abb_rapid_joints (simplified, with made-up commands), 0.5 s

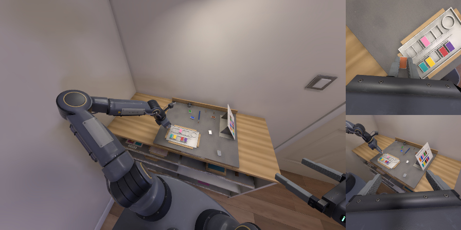R joints 16 -31 -18 126 36 69 84, 290 -250 347, 59 64 -50, 73 -68 0, 110. L joints 63 41 63 116 111 -41 2, 453 264 76, 31 -21 -93, -57 -82 0, 18. Torso joints 503. Base. Camera 42 34 714, 60 28 -75, 43 -90 0
T_ROB_R: MoveAbsJ [15.6,-31.4,-18.2,125.9,36.1,69.0,84.1], v10, fine, tool0;
T_ROB_R: g_MoveTo 110.0;
T_ROB_L: MoveAbsJ [63.5,41.3,62.6,116.5,111.0,-41.0,2.4], v10, fine, tool0;
T_ROB_L: g_MoveTo 18.2;
Set_torso [503.2];
Set_base [0.0,0.0,0.0];

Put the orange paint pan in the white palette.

T_ROB_R: MoveAbsJ [15.6,-31.4,-18.3,126.0,36.1,68.9,83.9], v10, fine, tool0;
T_ROB_L: MoveAbsJ [49.8,37.3,52.9,120.4,97.1,-39.2,44.5], v150, fine, tool0;
T_ROB_L: g_MoveTo 13.3;
Set_base [0.0,-0.1,0.0];
